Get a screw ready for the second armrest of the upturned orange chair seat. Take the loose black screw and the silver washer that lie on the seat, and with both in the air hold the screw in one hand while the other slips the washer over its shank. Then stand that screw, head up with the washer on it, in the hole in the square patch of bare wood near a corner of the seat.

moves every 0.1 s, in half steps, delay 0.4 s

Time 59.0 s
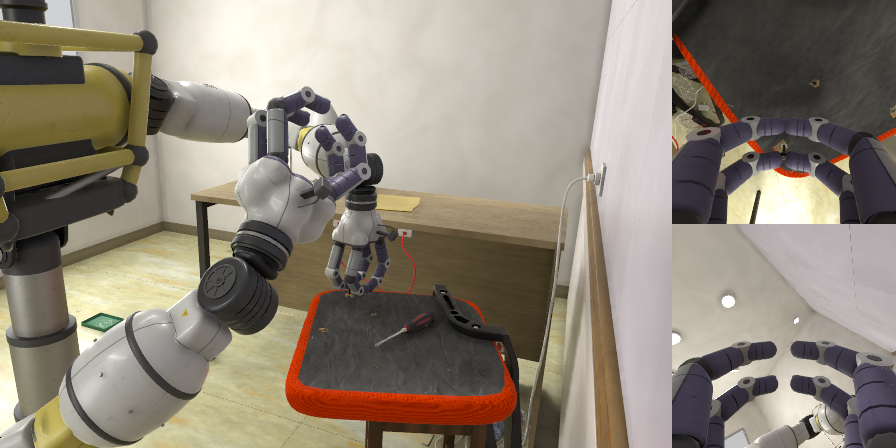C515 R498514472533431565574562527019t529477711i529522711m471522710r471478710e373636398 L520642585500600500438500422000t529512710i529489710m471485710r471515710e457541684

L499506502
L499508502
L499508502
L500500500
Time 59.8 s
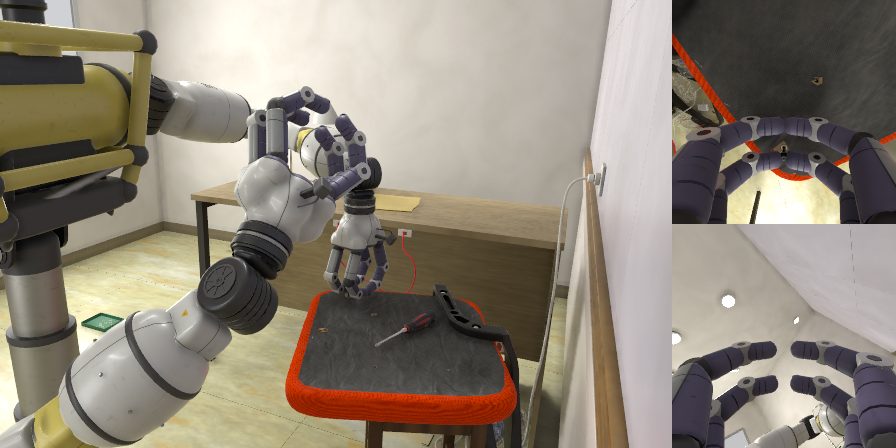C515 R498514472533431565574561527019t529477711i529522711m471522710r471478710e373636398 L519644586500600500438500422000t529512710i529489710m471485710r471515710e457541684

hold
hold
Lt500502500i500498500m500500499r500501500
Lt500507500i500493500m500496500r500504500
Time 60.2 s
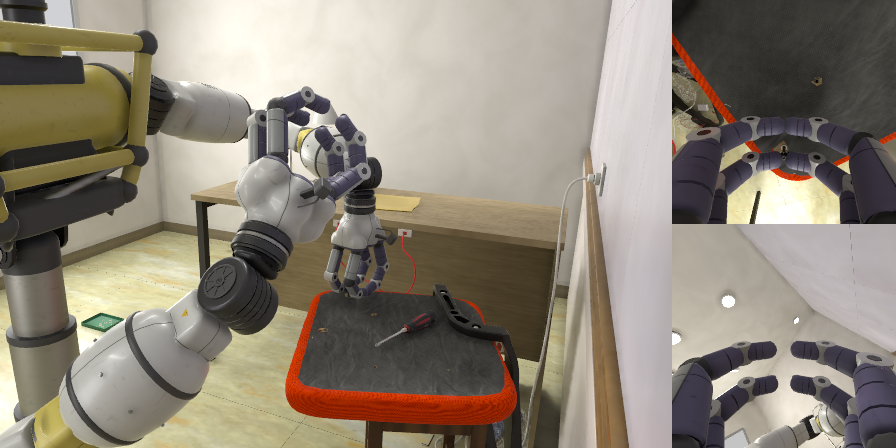C515 R498514472533431565574562527019t529477711i529522711m471522710r471478710e373636398 L519644586500600500438500422000t529512710i529489710m471485710r471515710e457541684

Lt500510501i500490500m500493500r500507500
Li500491501m500493501r500506501
hold
Lt500501500
Li500499500
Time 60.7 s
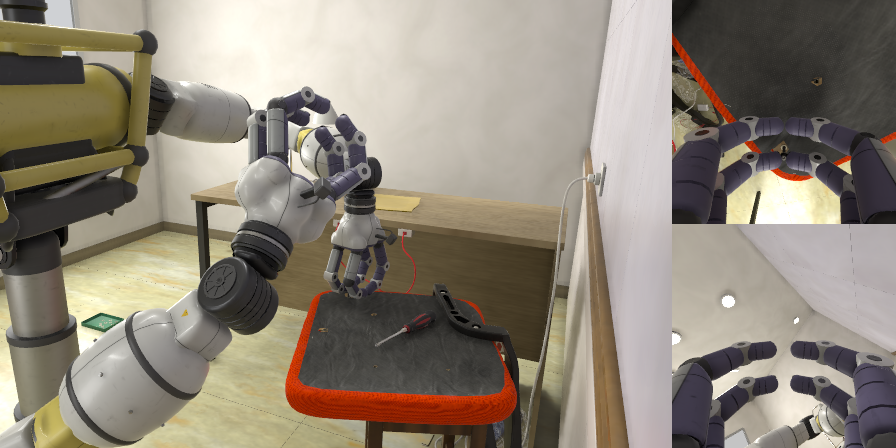C515 R498514472533431565574562527019t529477711i529522711m471522710r471478710e373636398 L519644585500600500438500422005t529516710i529485710m471483710r471517710e457541684

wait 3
L500492500t500508500i500493500m500493500r500508500
L500480500
L500460500
L494444500500500497500
L480434499502500488500i500499500
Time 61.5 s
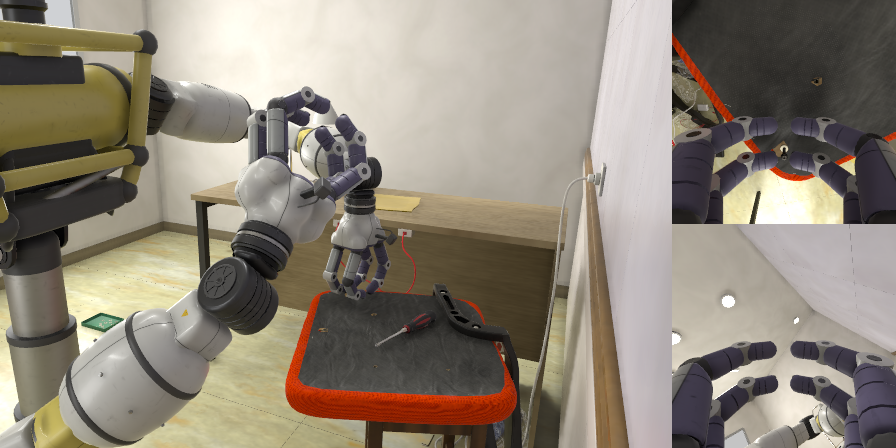C515 R498514472533431565574562527019t529477711i529522711m471522710r471478710e373636398 L519644585500600500438500422019t529522711i529478711m471478710r471522711e457541684

L464428499502500479500
L459432499501500474500
L459436499501500474500
L470454498500500482500
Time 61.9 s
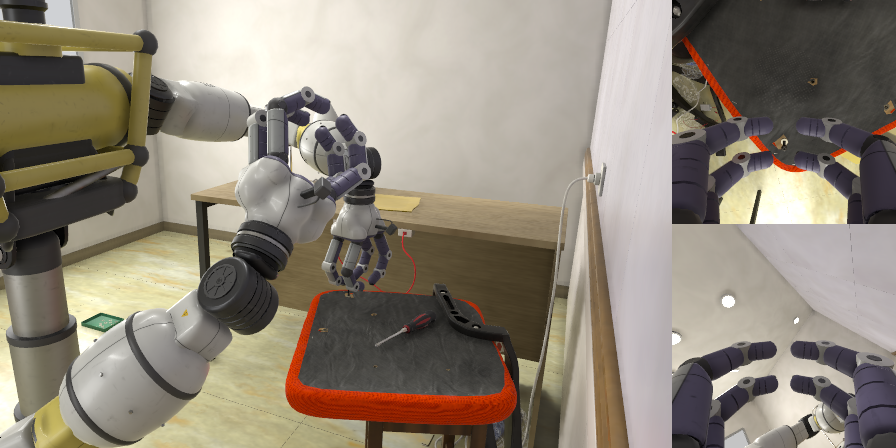C515 R499514472533431565574562527019t529477711i529522711m471522710r471478710e373636398 L519636585501600500438500422033t529530711i529471711m471471711r471529711e456538685

L480472499499500489500
L492490501
L497498500
hold
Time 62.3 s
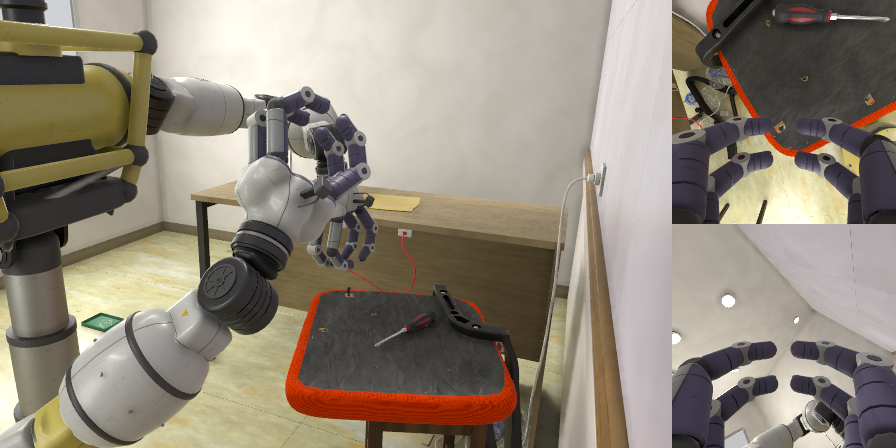C515 R498514472533431565574561527019t529477711i529522711m471522710r471478710e373636398 L512620585521598501440514422034t529530711i529471711m471471711r471530711e447530692

hold
hold
hold
hold
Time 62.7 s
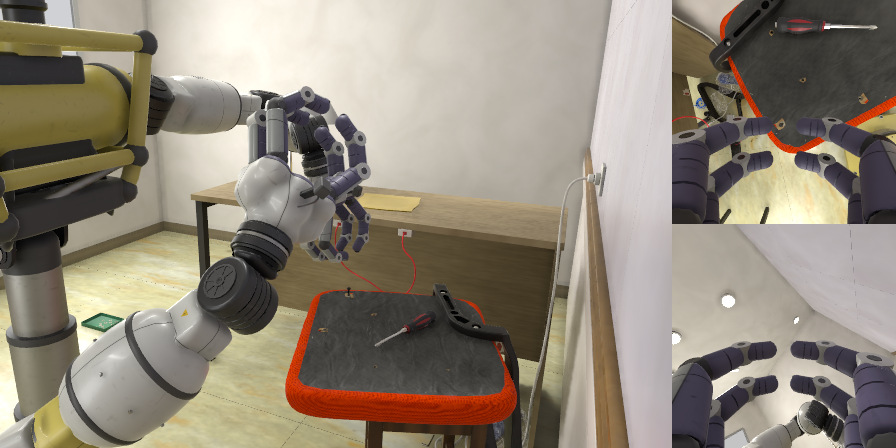C515 R498514472533431565574562527019t529477711i529522711m471522710r471478710e373636398 L509616585526596501440517421034t529530711i529471711m471471711r471530711e444528694

hold
hold
hold
hold
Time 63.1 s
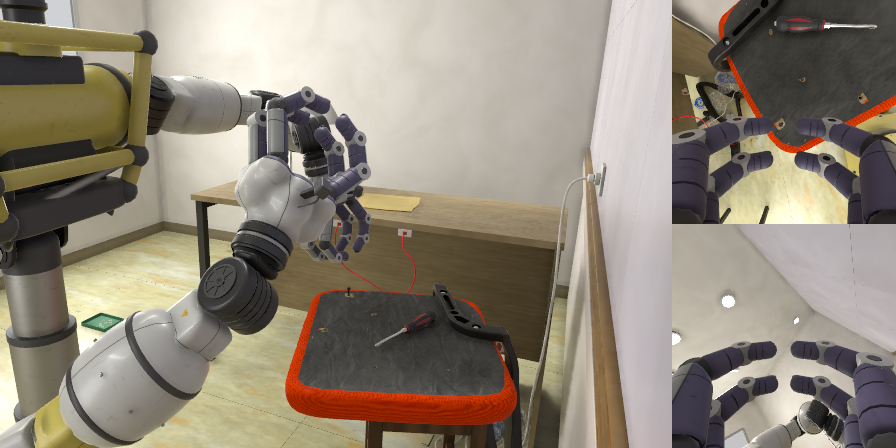C515 R498514472533431565574562527019t529477711i529522711m471522710r471478710e373636398 L509617585526597501440516421034t529530711i529471711m471471711r471530711e444528694

hold
hold
hold
hold
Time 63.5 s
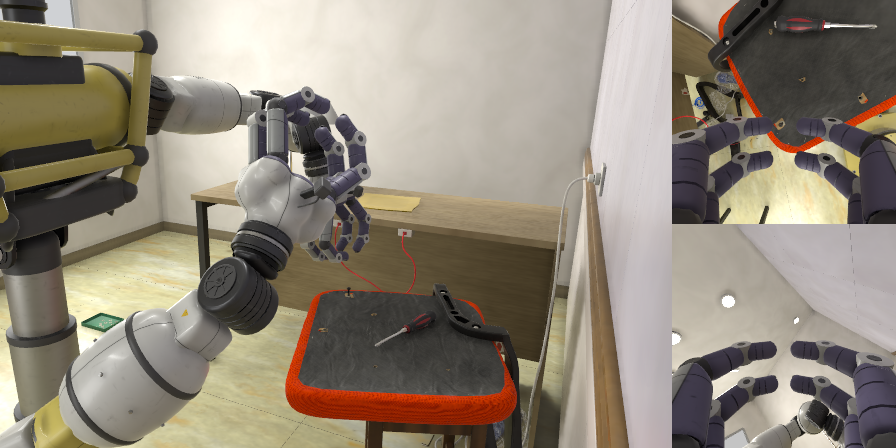C515 R498514472533431565574562527019t529477711i529522711m471522710r471478710e373636398 L509617585526597501440516421034t529530711i529471711m471471711r471530711e444528694

hold
hold
hold
hold
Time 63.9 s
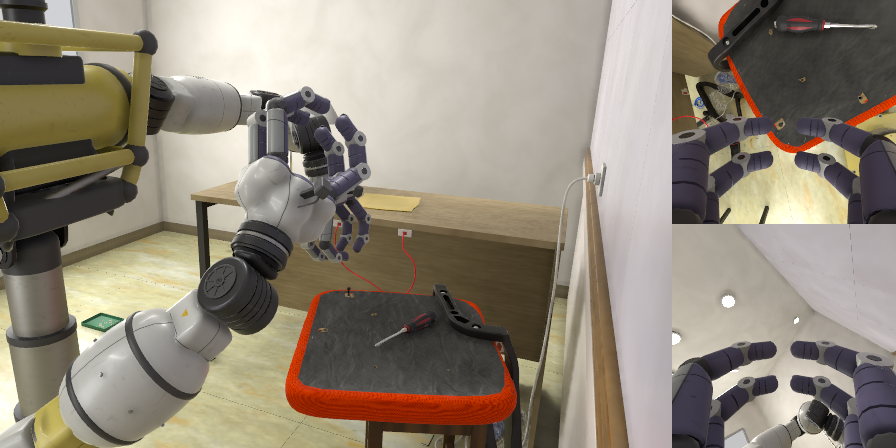C515 R498514472533431565574562527019t529477711i529522711m471522710r471478710e373636398 L509617585526597501440516421034t529530711i529471711m471471711r471530711e444528694

done
